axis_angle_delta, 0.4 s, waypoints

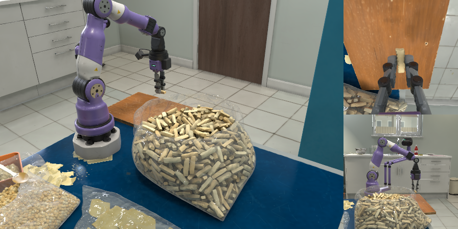R 216 196 108, 0 0 -100, 62 78 0, 12. Camera 175 -864 559, 7 88 -47, 100 -9 -3

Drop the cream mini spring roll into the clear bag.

position: 0.0 -0.2 0.9; rotation: -0.83 0.56 0.04 0.3; gripper: 1.1
